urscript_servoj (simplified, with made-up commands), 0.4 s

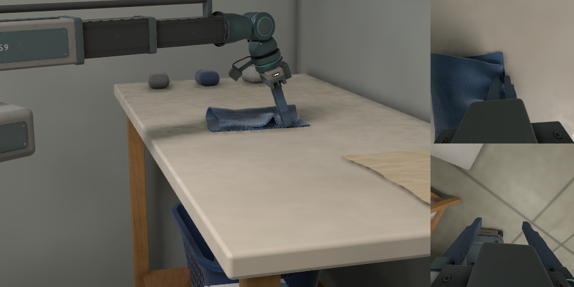R joints 0 148 194 0 -90 0, 793 -170 886, 0 0 -100, 0 -100 0, 80. L joints 78 141 155 3 -71 -21, 224 925 900, 11 32 -94, 84 -53 -8, 7. Torso joints 635. Camera 1286 -375 1264, -69 69 -24, 71 70 -2
right: servoj([0.0001, 0.148, 0.194, -0.0001, -1.5718, 0.0000])
right: rq_move(0)
left: servoj([1.3584, 0.141, 0.155, 0.0466, -1.2322, -0.3705])
left: rq_move(231)
set_torso([0.635])

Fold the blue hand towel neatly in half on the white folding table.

right: servoj([-0.0009, 0.148, 0.194, -0.0005, -1.5718, 0.0008])
left: servoj([1.3637, 0.142, 0.156, 0.0440, -1.2337, -0.3757])
left: rq_move(232)
